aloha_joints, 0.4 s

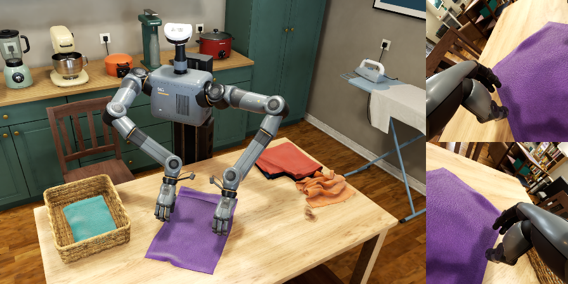R joints 84 11 -105 86 42 -66 110, 529 167 838, 0 0 -100, 100 7 0, 42, tips 17 17 123, 26 76 125, 6 76 125, -15 76 121. L joints 51 96 -98 114 14 -25 94, 506 393 834, 0 1 -100, -100 -7 0, 42, tips 17 -17 124, 26 -76 124, 6 -76 125, -15 -76 121. Torso joints 672. Base. Camera 1531 722 1915, -80 -29 -53, -36 93 3
[0.895, 1.673, -1.706, 1.992, 0.236, -0.433, 1.634, 0.44, 0.017, -0.017, 0.124, 0.026, -0.076, 0.124, 0.006, -0.076, 0.125, -0.015, -0.076, 0.121, 1.461, 0.193, -1.826, 1.502, 0.726, -1.144, 1.925, 0.44, 0.017, 0.017, 0.123, 0.026, 0.076, 0.125, 0.006, 0.076, 0.125, -0.015, 0.076, 0.121, 0.672, 0.000, 0.000, 0.000]

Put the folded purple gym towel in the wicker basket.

[0.894, 1.650, -1.701, 1.966, 0.239, -0.432, 1.634, 0.44, 0.017, -0.018, 0.124, 0.026, -0.076, 0.124, 0.006, -0.077, 0.124, -0.015, -0.076, 0.121, 1.452, 0.183, -1.829, 1.473, 0.722, -1.128, 1.916, 0.44, 0.017, 0.017, 0.123, 0.026, 0.076, 0.125, 0.006, 0.076, 0.125, -0.015, 0.076, 0.121, 0.672, 0.000, 0.000, 0.000]
